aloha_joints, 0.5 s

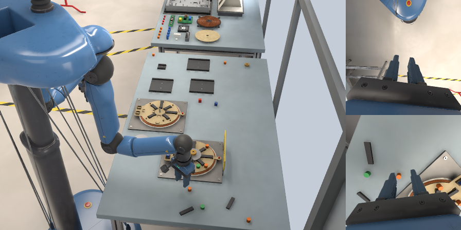R joints 63 -3 115 1 -112 -61, 231 -501 932, 1 1 -100, 3 100 1, 37. L joints 16 -18 121 0 -103 15, 310 281 891, 0 0 -100, -52 86 0, 25. Torso joints 770. Base. Camera -521 -1199 2174, 54 54 -65, 71 -71 0
[0.279, -0.320, 2.121, 0.000, -1.798, 0.263, 0.26, 1.094, -0.060, 2.016, 0.015, -1.961, -1.056, 0.39, 0.770, 0.000, 0.000, 0.000]

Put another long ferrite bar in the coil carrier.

[0.281, -0.319, 2.119, 0.000, -1.798, 0.261, 0.26, 1.333, 0.079, 1.778, -0.001, -1.856, -1.047, 0.39, 0.770, 0.000, 0.000, 0.000]
